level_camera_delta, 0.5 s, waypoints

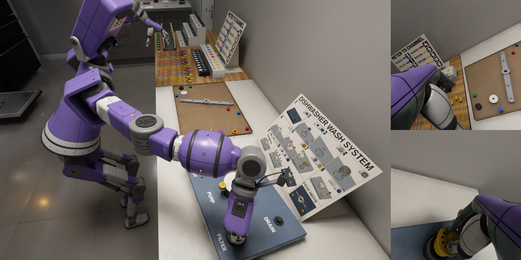R 120 596 245, 7 98 16, -37 17 -91, 10, tips 16 31 124, 24 57 126, 7 56 125, -10 43 56. L -216 397 1178, 0 100 0, -91 0 -41, 96, tips 15 12 123, 21 -106 124, 4 -106 125, -13 -107 122. Base. Camera 730, 0 66 75, 100 1 0

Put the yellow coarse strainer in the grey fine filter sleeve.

R504504510482500507490t501512496i499493498m499495498r500500500 L500500500
